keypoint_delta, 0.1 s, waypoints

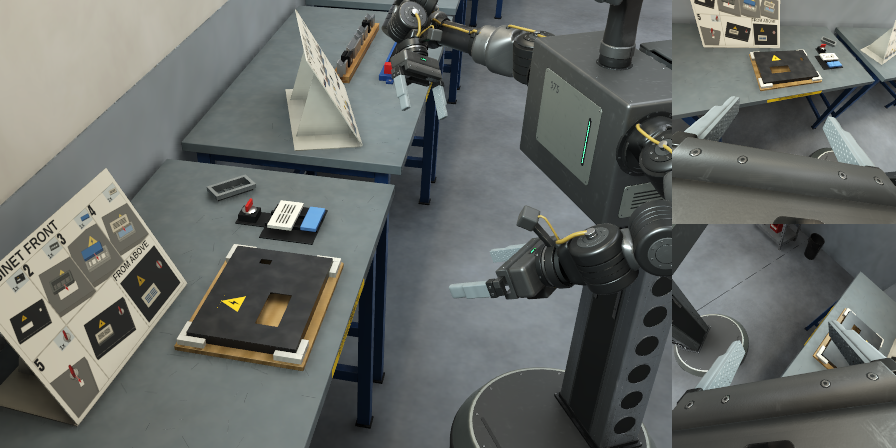R 185 731 1553, 15 65 -75, -73 -43 -52, 110. L 215 731 970, -67 51 54, 63 2 77, 110. Base. Camera 1050, 0 55 83, 100 1 0

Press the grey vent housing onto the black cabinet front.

R500500500 L500500500 B510501562
